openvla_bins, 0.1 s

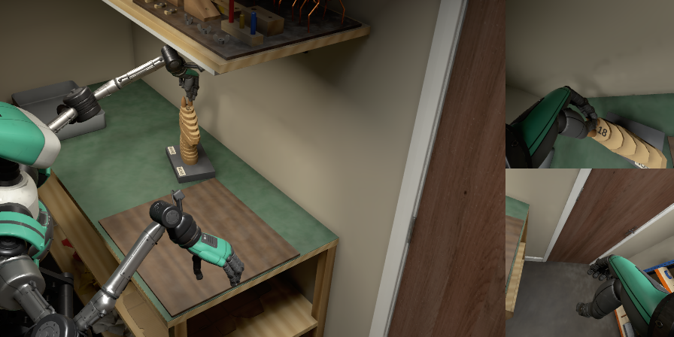R -86 249 1365, -2 83 56, 100 -1 5, 61, tips 15 9 124, 21 85 126, 4 85 125, -12 86 122, -28 88 109. L -221 -257 2097, -2 83 56, -35 52 -78, 0, tips 17 -39 124, 22 -48 123, 6 -60 126, -10 -40 63, -21 -39 56. Base. Camera 1248, 3 -83 -56

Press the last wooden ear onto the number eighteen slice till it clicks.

128 128 128 128 128 128 165 128 128 128 128 128 128 128 128 128 128 128 128 128 128 128 128 129 129 128 128 128 0 128 128 128 128 128 128 128 128 128 128 128 128 128 128 128 128 128 128
